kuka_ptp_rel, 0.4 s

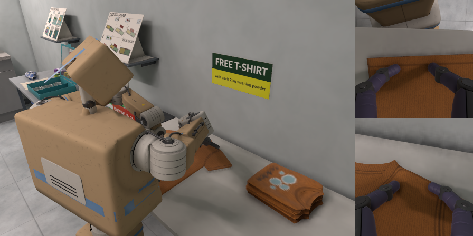R joints 85 -10 -121 44 -43 -27 -118, 646 -85 814, 73 -7 -68, -10 -100 0, 45, tips 0 -31 146, 0 31 146. L joints 99 -16 -111 90 -66 23 95, 231 -3 818, -27 6 -96, 20 98 0, 44, tips 0 31 146, 0 -30 147. Torso joints 452. Base. Camera -443 -657 1579, 73 52 -44, 56 -83 -5

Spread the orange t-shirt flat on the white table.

R: PTP_REL {A1 -0.31, A2 -0.07, A3 -0.13, A4 -0.14, A5 0.21, A6 -0.09, A7 -0.01}
R: GRIP(45.1)
L: PTP_REL {A1 -0.24, A2 -0.08, A3 -0.39, A4 -0.57, A5 0.14, A6 0.04, A7 -0.49}
L: GRIP(44.6)
